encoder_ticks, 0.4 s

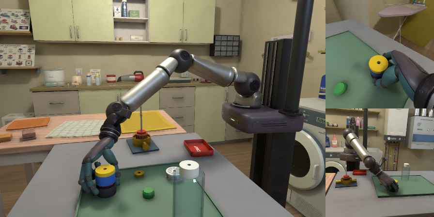R joints -10 72 31 53 19 30 -26, 658 410 851, -31 44 -84, 82 57 0, 50, tips 15 13 124, 24 78 125, 6 78 125, -10 41 56, -22 42 51. Torso joints 665. Base. Camera 549 941 1187, -9 -97 -22, -100 10 0
1940,2871,2400,2656,2269,2386,1753,50,15,13,124,24,78,125,6,78,125,-10,41,56,-22,42,51,665,0,0,2048

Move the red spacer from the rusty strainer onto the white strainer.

1940,2871,2400,2657,2269,2386,1753,67,15,6,124,24,88,125,6,88,125,-10,40,63,-22,39,56,665,0,0,2048
